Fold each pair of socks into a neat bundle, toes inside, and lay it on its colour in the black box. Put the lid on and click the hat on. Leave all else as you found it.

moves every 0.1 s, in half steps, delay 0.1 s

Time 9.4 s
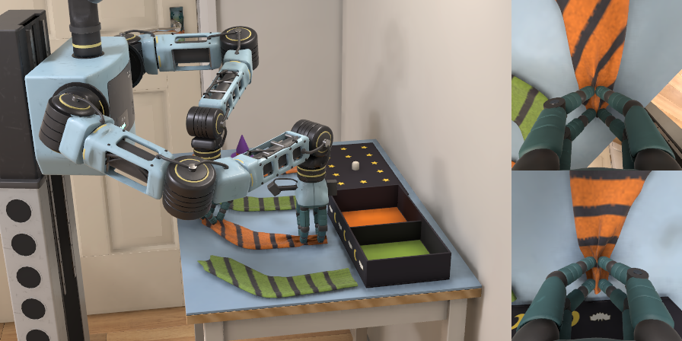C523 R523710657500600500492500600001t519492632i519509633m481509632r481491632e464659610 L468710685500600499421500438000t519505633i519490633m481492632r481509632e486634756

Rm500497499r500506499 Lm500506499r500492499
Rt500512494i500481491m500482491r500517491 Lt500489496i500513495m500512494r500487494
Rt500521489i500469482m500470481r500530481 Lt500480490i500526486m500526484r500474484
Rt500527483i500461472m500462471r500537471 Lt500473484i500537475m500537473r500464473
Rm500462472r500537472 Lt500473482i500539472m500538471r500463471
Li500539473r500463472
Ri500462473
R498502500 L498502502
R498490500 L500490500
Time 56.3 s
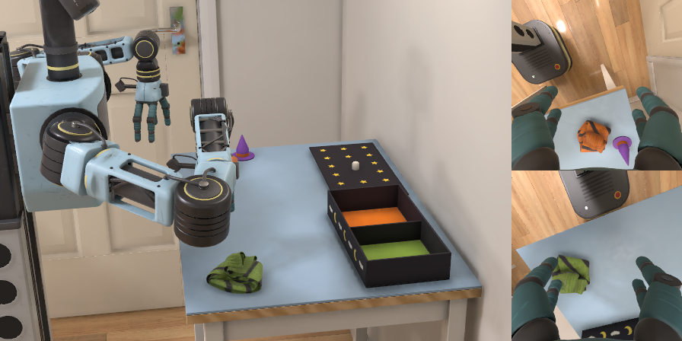C523 R474689638500600500521500598107t519438631i519562631m481562631r481439631e473649563 L428689772500600500524500597108t519563631i519439631m481438631r481562631e353645764

B532491455
B538489445
B539489445
B532491454
B520495471
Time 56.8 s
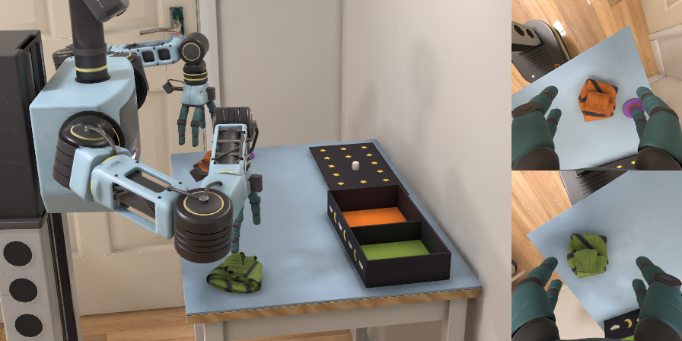C523 R487690622500600500536500593107t519438631i519562631m481562631r481439631e474649548 L463689761500600500539500592108t519563631i519439631m481438631r481562631e387645766

hold
L489498502
hold
hold
hold
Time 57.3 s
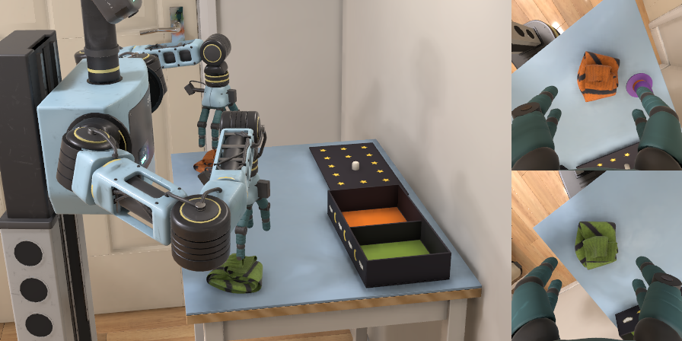C523 R489689617501600499541500591107t519438631i519562631m481562631r481439631e474649544 L472689758501600500544500590108t519563631i519439631m481438631r481562631e397645765

hold
hold
hold
R492514500t500502501i500497501m500497501r500502501 L492514500t500499500m500501500r500499500
R487532502t500506501i500491502m500491502r500508502 L487532504
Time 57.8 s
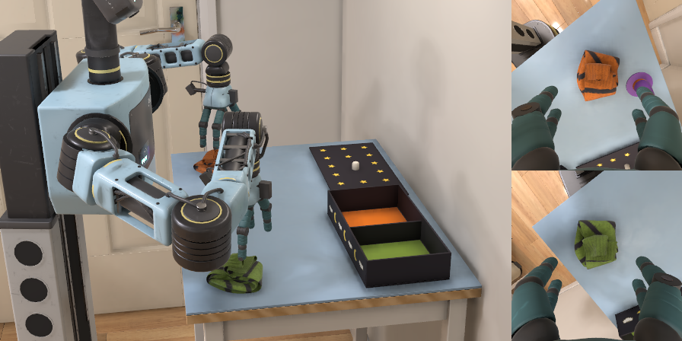C523 R490689617500600499541500591107t519438631i519562631m481562631r481439631e474649544 L473689757500600500544500590108t519563631i519439631m481438631r481562631e397645765

R481554505t500502501i500496501m500496501r500503501 L479554504t500499500
R477566506t500505501i500491502m500491502r500509502 L475566505e471502480
R481568505t500498499i500503499m500503499r500497499 L477568504e479502484
R487564502 L485562503e487500492
R494556501r500495498 L494552501e500502498
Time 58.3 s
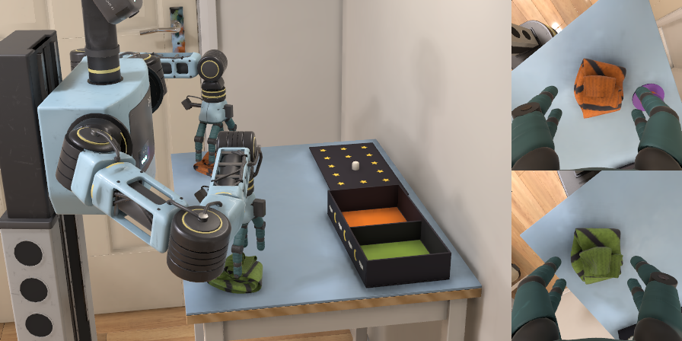C523 R486701618500600499541501591095t519443632i519555633m481555633r481445633e472654544 L469701758500600500544500590107t519561631i519439631m481439631r481561631e393644762

R496546499i500503499m500503499 L498544500
R498528500502500498500 L498526498
hold
hold
Rt500506500i500495500m500495500r500505500 Lt500494500i500506500m500506500r500494500
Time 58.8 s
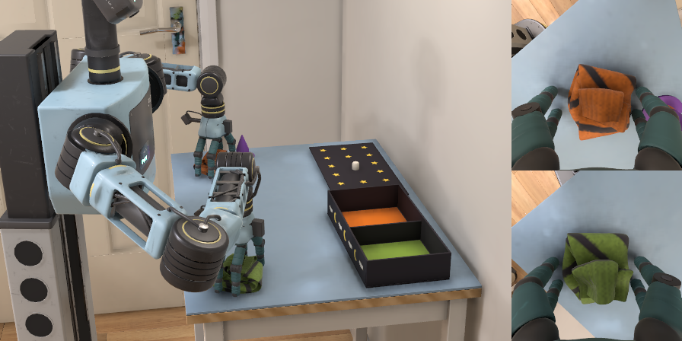C523 R486710618500600500541500591103t519440631i519559631m481559631r481440631e470657544 L469710759500600500544500590106t519561631i519439631m481439631r481561631e393644762

Rt500512500i500489500m500489500r500512500 Lt500488500i500512500m500512500r500488500
Rt500512500i500489500m500489500 Li500512500m500512500r500488500
Rt500511500i500489500m500489500r500511500 Lt500489500i500512500m500512500r500489500
Rt500511500i500489500m500489500r500511500 Lt500489500i500512500m500512500r500489500
Rt500505500i500489500m500489500r500511500 Lt500489500i500512500m500511500r500488500
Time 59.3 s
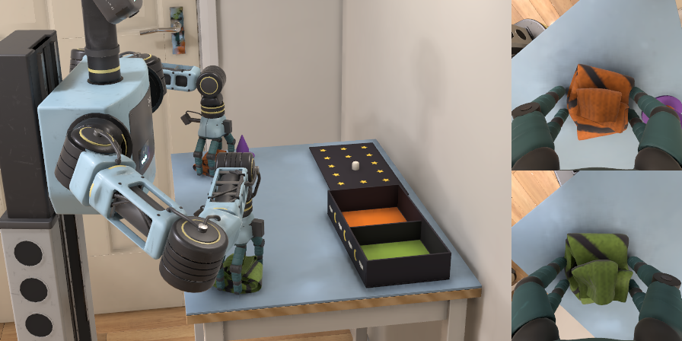C523 R486710618501600500541500591080t519453631i519549631m481549631r481451631e470657544 L468710759500600500544500590083t519549631i519450631m481451631r481550631e393644762

Rt500504500i500496500m500496500r500504500 Lt500497500i500506500m500506500r500494500
Rt500503500i500496500m500496500r500504500 Lt500492499i500513499m500513499r500486499
Ri500497500m500497500r500503500 Lt500488499i500519498m500519498r500481498
Rt500507499i500489499m500489499r500511499 Lt500487498m500519497r500482497
Rt500512499i500482498m500482498r500518498 Lt500489499i500514498m500514498r500487498
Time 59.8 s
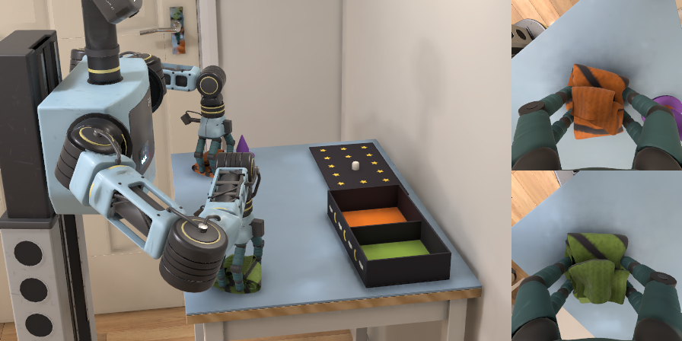C523 R486710618501600500541500591063t519461631i519540631m481540631r481460631e470657544 L468710759500600500544500590053t519536631i519467631m481467631r481533631e393644762

Rt500512498i500483497m500483497r500517497 Lt500492499r500493499
Rt500512498i500485497m500485497r500515497 Lt500493500i500506500m500506500r500494500
Rt500512498i500486497m500486497r500514497 Lt500490499i500511498m500511498r500488498
Rt500511498i500488497m500488497r500512497 Lt500490498i500512497m500512497r500488497
Rt500509499i500490498m500489498r500511498 Lt500491498i500512497m500512497r500488497
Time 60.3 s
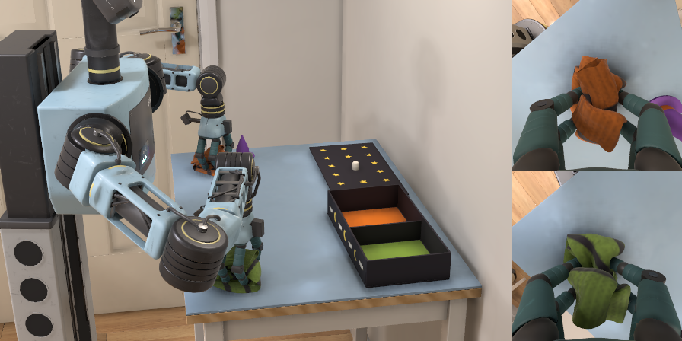C523 R486710618501600500541500591030t519475629i519521629m481522629r481478629e470657544 L468710759500600500544500590026t519523630i519480629m481481629r481520629e393644762

Rt500508499i500491498m500491498r500509498 Lt500492498i500510497m500511497r500490497
Rm500492498r500508498 Lr500491498
Rt500506499i500493499m500492498r500509498 Lt500494499i500508498m500510497r500490497
Rt500506499i500493498m500491498 Lt500494499
Rr500509498
R498490498t500506499i500492497m500491497r500510497 L498490500t500493498i500509496m500511496r500489496
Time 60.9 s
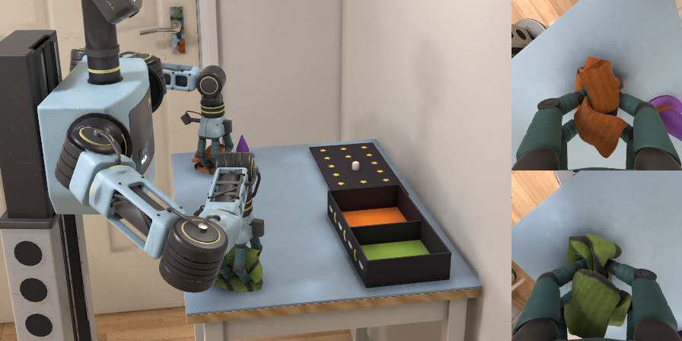C523 R486710618501600500541500591007t519487628i519511628m481512628r481488628e470657544 L468709759500600500544500590009t519514629i519489628m481488629r481513629e393644762

R498476498m500490496r500511496 L500476500i500510496
R500456498t500506498i500491497 L500456498
R504438499t500506498m500489496r500511496 L505438495t500493498m500512496r500488496e502500502
R518426501i500490497 L513426484e512502510
R532420504t500507498 L525420476e530504522
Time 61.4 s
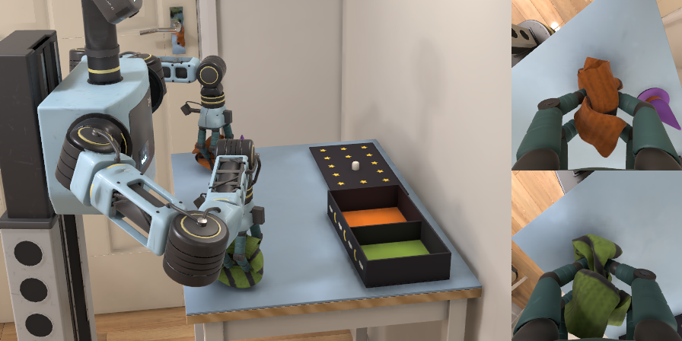C523 R486703618501600500541499591007t519488629i519511628m481512629r481488629e471655543 L469703759500600500544500590008t519513629i519489629m481489629r481513629e392644762

R548418507r500512495 L535418466t500492497i500511496m500512495e549502532
R553420510i500490496m500489496e530452522 L540420463r500487495e560490536
R547434509i500489496e525446519 L535432466m500513495e555476533
R534452504t500507497e518456514 L526450472e540476524
R518472501m500488495r500513495e507474503 L514472482
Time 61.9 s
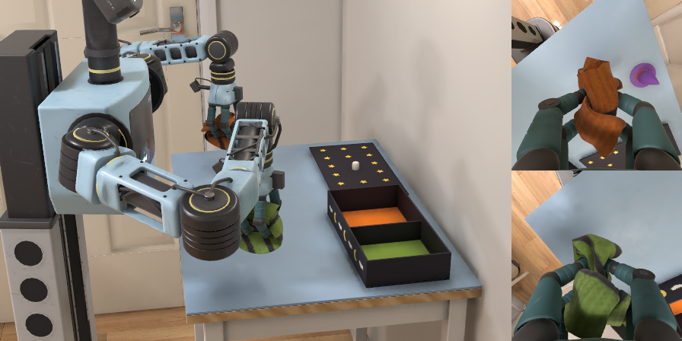C523 R497685620500600500541500591006t519488630i519511629m481512629r481488629e477646547 L477685752500600500544500590008t519513629i519489629m481489630r481512630e402643768

Rt500508497 Li500512495
R500496500500500500500 Lm500513494
R498500498 L498498498
Ri500489495
hold
hold
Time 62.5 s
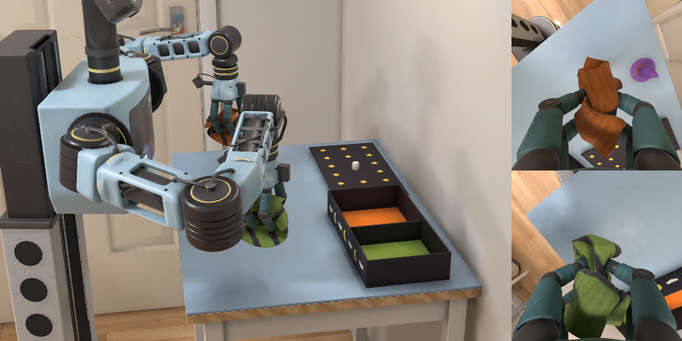C523 R498682620500600500541500591006t519488630i519511629m481512629r481488629e478642548 L478683750500600500544500590008t519513629i519489629m481489630r481513630e405641770

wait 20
R508498501500498500500 L510498488500498500500
R520498504500496498500 L525496474500494500500
R540496505499490496500 L550494448500488500500
R557494509499486496500 L573492428500484500500
R570492509499482494500 L588492413500482500500
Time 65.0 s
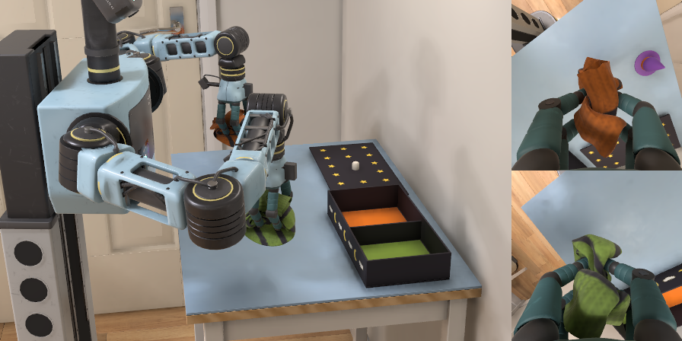C523 R503682621501600500537500593006t519488630i519511629m481512629r481488629e479642550 L484682745500600500539500592008t519513629i519489629m481489630r481513630e412639772

R575494512499480494500 L593492406500480498500
R577496513499480494500 L596494402500478498500
R577496513499480494500 L596494402498478498500
R577498513500480492500 L596498402498478498500
R579500513500480492500 L596498400498478498500
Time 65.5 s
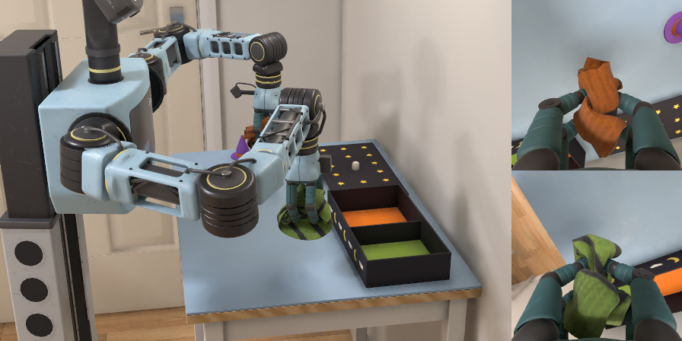C523 R521681624504600499523500597006t519488630i519511629m481512629r481488629e484641557 L505681724499600501525500597008t518513629i519489629m481489630r481513630e445635775

R579502513500480492500 L596500400498478498500e635486440
R579502511500480492500 L598502401498480498500e625484432
R577504513501478492500 L598504402500480498500
R577504513500478492500 L598504402500478498500
R577504513500480492500 L597504404500478498500
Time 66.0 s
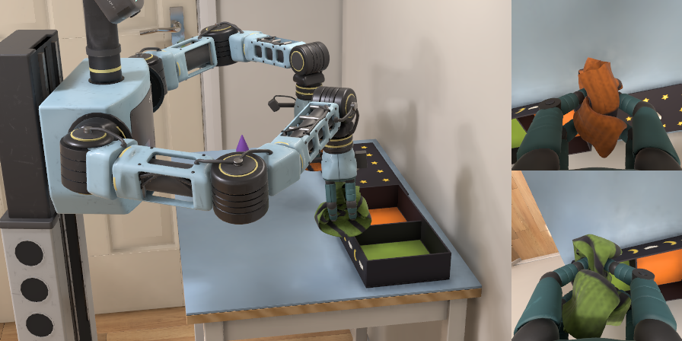C523 R539682627509600500508499600006t519488630i519511629m481512629r481488629e488640566 L527682703499600500509500600007t518513629i519489629m481489630r481512630e475632762

R579504513500480492500 L597504404499478496500
R579504513500480492500 L597504404499478496500
R577506513500480492500 L595504404499478496500e569498383
R571506511500480492500 L590504409499480496500e557498381
R561508510499482494500 L580506421501482496500e544500384
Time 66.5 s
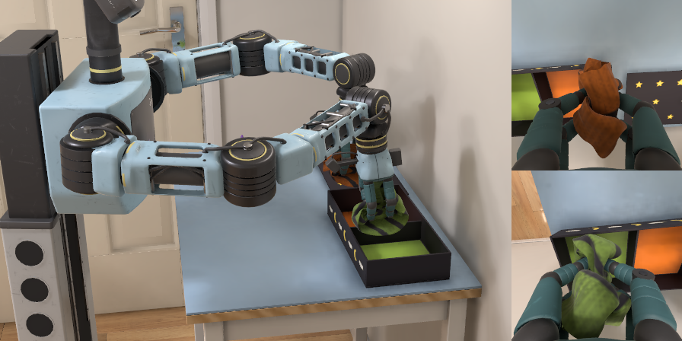C523 R557683630513599501492500600006t519488630i519511629m481512629r481489629e491638578 L549683682499600500492500600007t518513629i519489629m481489630r481512630e494632738

R541516508 L555516447501488496500e528508416
R522526504499494496500 L528528471e516512450
R508538501 L510540492e505518483
R502546500 L502546498498498498500e503520493
R498562500 L498560500
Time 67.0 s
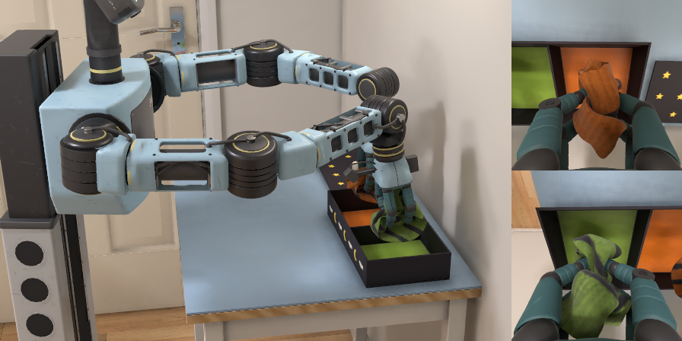C523 R564689632515599501486501599006t519489630i519511629m481512629r481489629e492639588 L559689672500600501486499599007t518513629i519489629m481489630r481512630e500633722

R496574499 L498574500
R496574499 L498572500
R498562500 L498562502
R496548499 L498548502
R496538499 L498538502
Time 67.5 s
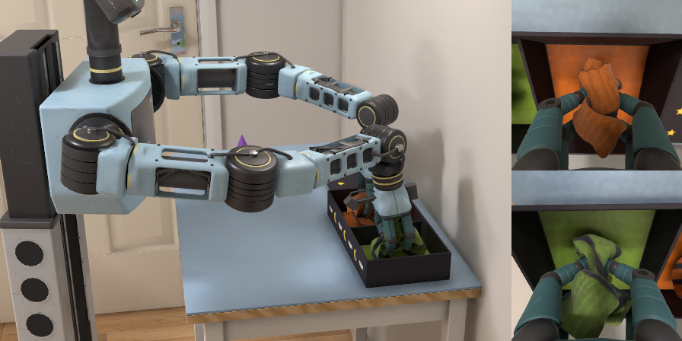C523 R565704632515599501486501599006t519489630i519511629m481512629r481489629e492646589 L559703672500600500485500599007t518513629i519489629m481489630r481512630e500640722

R496522499 L498524500
hold
R496502497
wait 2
Rt500507498i500490496m500489496r500511496 Lt500493498i500510496m500512495r500488495
Rt500494502i500504501m500503501r500498501 Lt500506502i500497501m500498500r500502500
Rt500471504i500528504m500527504r500473504 Lt500528504i500472504m500473504r500526504
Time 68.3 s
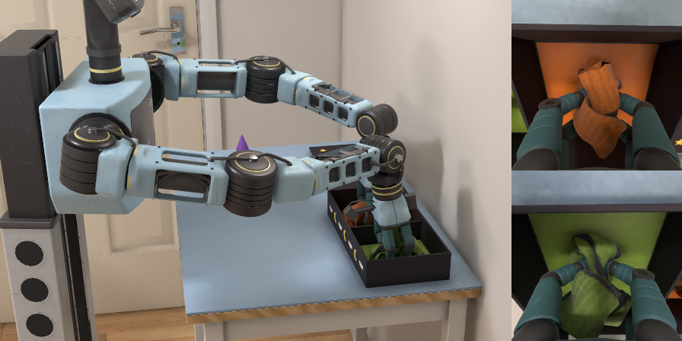C523 R564708632515599501486501599006t519489630i519510629m481512629r481489629e491648589 L559708672500600500485500599007t518513629i519489629m481489630r481512630e500642721

Rt500463502i500543502m500542502r500458501 Lt500538502i500458502m500458501r500541502
Rt500460498i500544499m500541499r500458499 Lt500536499i500459500m500458499r500542499
Rt500467495i500527498m500526498r500474498 Lt500521498i500474498m500474498r500526498
Rt500477494i500511498m500511498r500489498 Lr500511498
Rt500496499 Li500496499
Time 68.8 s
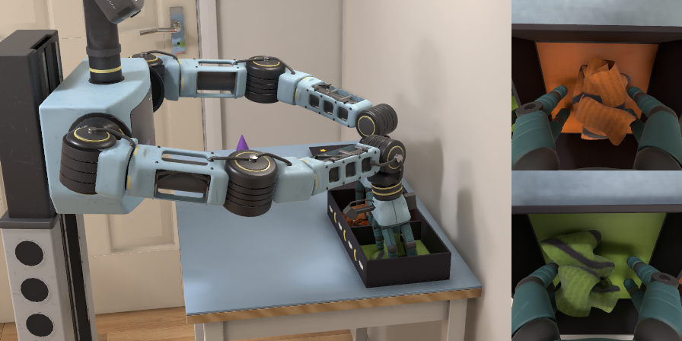C523 R564708632515599501486501599091t519445631i519553631m481552632r481448632e491648589 L559708672500600500485500599088t518553632i519449632m481448632r481552632e500642721

R496494499t500506502 L496496499
R496484499t500509503 L496486499
R496472499 L496474499
R496460499e504476499 L498462500
R496450499 L498450500
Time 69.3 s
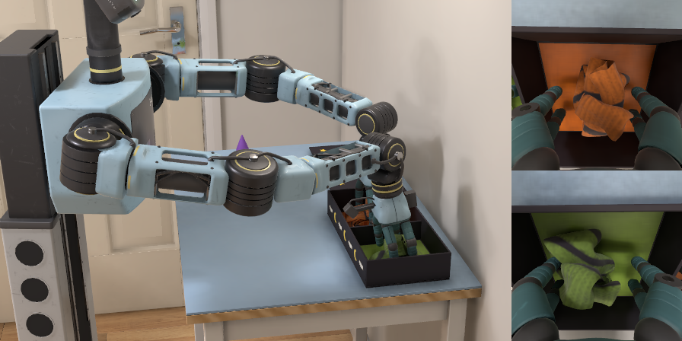C523 R564706632515599501486501599095t519444631i519555631m481555631r481445631e491647589 L559706672500600500485500599095t518555631i519445631m481445632r481555631e500642722

R498434498 L498434500e502468498
R496426497 L496426501t500494500i500507500m500506500r500493500
R489436492 L497436506t500489500i500512500m500511500r500488500
R479452480 L495456517t500489500i500512500r500488500
R454472453502500502500 L494478544t500489500i500512500m500510500r500489500
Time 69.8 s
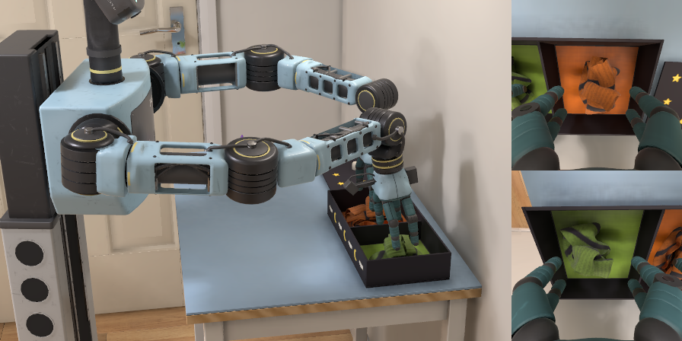C523 R564693631516599501486501599095t519444631i519555631m481555631r481445631e492641587 L559693673500600500485500599085t518551631i519449631m481449632r481550631e500635723

R431482426501500504500 L493490572t500489500i500512500m500511500r500488500
R410486408501500506500 L489496592500502500500t500489500i500512500m500511500r500488500
R403486400499500508500e453504371 L487498599t500489500i500512500m500511500r500488500
R399488398498500510500e447500382 L487500601t500488500i500512500m500511500r500488500
R399488398498500510500e436498388 L489500602t500495500i500505500m500511500r500495500e469496557
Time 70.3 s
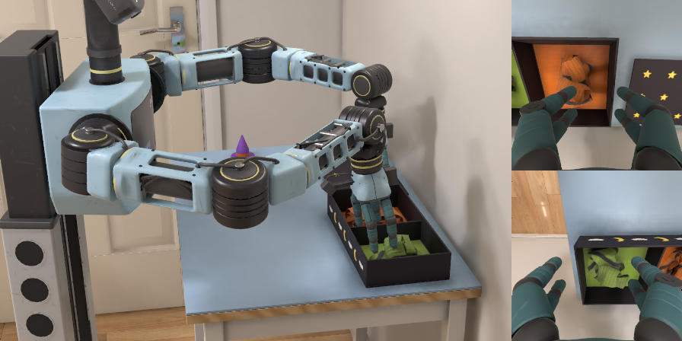C523 R550688616514599502486500599095t519444631i519555631m481555631r481445631e487641562 L557690688501600500486500599051t518534632i519466631m481464632r481533631e496635735

R399488398e430500397 L489500602t500495500i500505500m500506500r500495500
R399488398500500508500e419498401 L489498602t500498499m500502499
R397488397500500510500 L487502601502502500500t500494498i500508498m500506498r500492498
R398490395498500510500 L487506601t500499500i500502500m500502500r500498500
R400492396498500510500 L489516602
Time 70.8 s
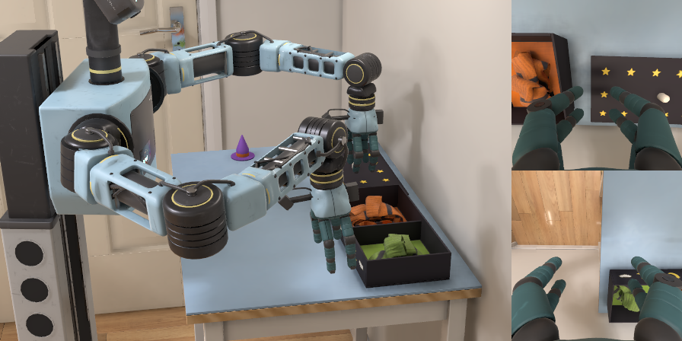C523 R530685596510599502486500599095t519444631i519555631m481555631r481445631e470641538 L556690708501600499486501599036t518526631i519474631m481473631r481526631e488634749

R399494398498500510500 L489526602
R399494398498500510500 L489530602
R401494398499500508500 L489532602i500499500r500501500
R404496403499500508500 L490530598
R415498413499500508500 L490528588500502500500
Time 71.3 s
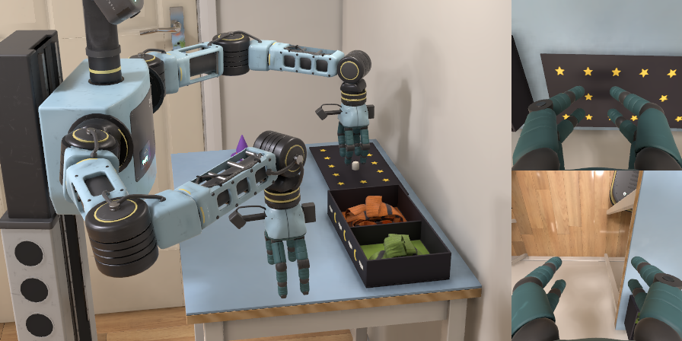C523 R506683571504600501486500599095t519444631i519555631m481555631r481445631e444638523 L553696733500600500487500599034t518525631i519475631m481475632r481524631e480637757

R435498433 L492522566e488500512
R456500455499500506500 L496518544
R476500477 L498510522
hold
L498500502
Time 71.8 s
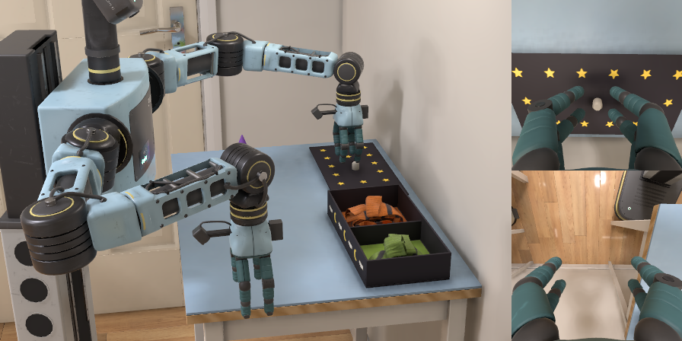C523 R493683558501600501486500599095t519444631i519555631m481555631r481445631e425635520 L552700747500600499488501599034t518525631i519475631m481475632r481525631e477638760

hold
hold
L500510500
L500522498502498500500t500494500i500505500m500506500r500495500
L500532498
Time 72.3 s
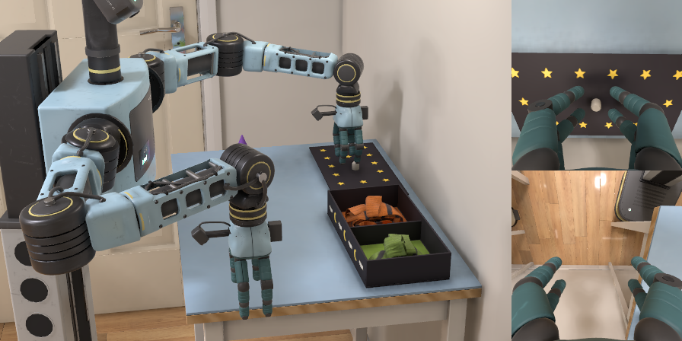C523 R492683557500600500486500599095t519444631i519555631m481555631r481445631e425635520 L552702747500600500488500599034t518525631i519475631m481475632r481525631e477638760

L500532500t500494500i500505500m500506500r500495500
L498522500500500500500t500494500i500505500m500506500r500495500
Lt500494500i500505500m500506500r500495500
L498500500t500494500i500505500m500506500r500495500
Lt500494500i500505500m500506500r500495500
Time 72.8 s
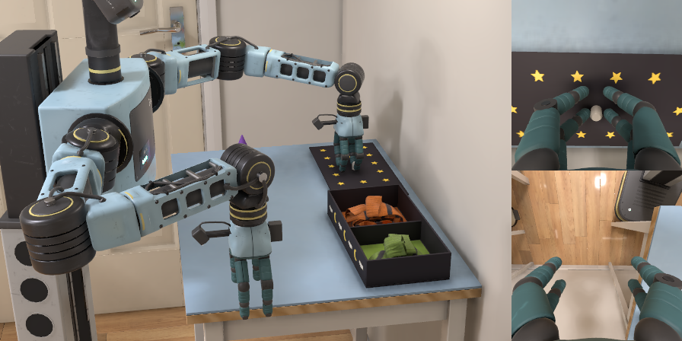C523 R492683557500600500486500599095t519444631i519555631m481555631r481445631e425635520 L552707747500600501487499599017t518515631i519482631m481484632r481518631e478640759

Lt500494500i500505500m500501500r500495500
Lt500494500i500505500m500500499r500499500
Lt500494500i500505500
L498500500t500495500i500505500r500500499
Li500505500
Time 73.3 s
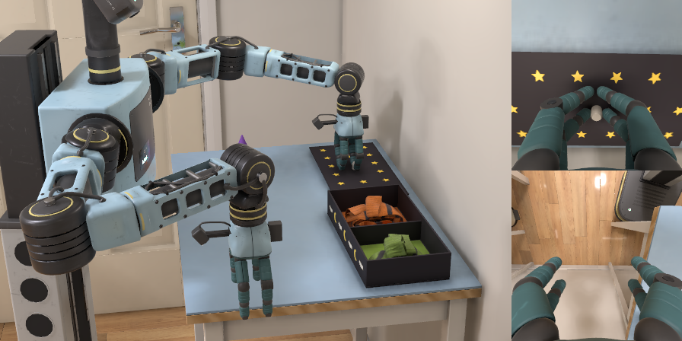C523 R492683557500600500486500599095t519444631i519555631m481555631r481445631e425635520 L552707747500600501487499599001t518507632i519489631m481484632r481516632e478640759

Li500505500
Lt500498499i500502499m500502499r500498499
Lt500495498i500506497m500507498r500493498
Li500505497m500506498r500494498
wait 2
L498484500
L498466500i500505498
L498436500t500497498i500504498
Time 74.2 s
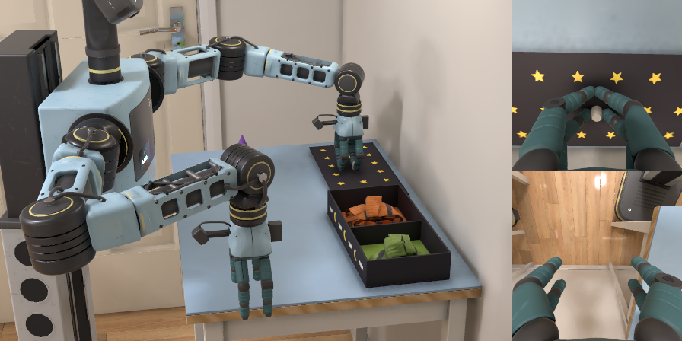C523 R492683557500600500486500599095t519444631i519555631m481555631r481445631e425635520 L552707747500600501487499599000t518504631i519492631m481485631r481515631e477640759

L498414498
L498408479
L500416455
L501444421t500498499
L504470393e528484473
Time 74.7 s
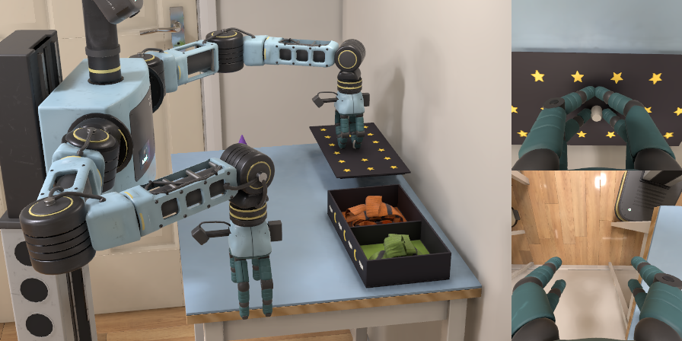C523 R492683557500600500486500599095t519444631i519555631m481555631r481445631e425635520 L552690744500600501487499599000t518504631i519491631m481485631r481515631e477635760

L503490374
L504496371
L502498370498498500500
L502498370
L504498371
